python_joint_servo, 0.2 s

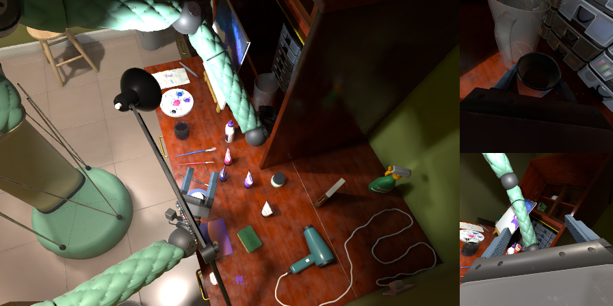R joints 74 5 -113 76 -144 -58 -5, 651 349 1049, -39 86 32, 74 9 67, 110. L joints 42 64 -80 74 27 -93 -44, 610 839 770, -23 84 -48, 96 27 1, 69. Torso joints 834. Camera 890 104 1877, -23 38 -89, 78 62 6
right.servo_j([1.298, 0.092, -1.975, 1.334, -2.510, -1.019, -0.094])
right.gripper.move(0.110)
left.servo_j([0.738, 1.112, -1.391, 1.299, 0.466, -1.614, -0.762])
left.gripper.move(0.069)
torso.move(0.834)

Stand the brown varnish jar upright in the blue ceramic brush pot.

left.servo_j([0.738, 1.111, -1.390, 1.295, 0.466, -1.613, -0.764])
left.gripper.move(0.081)
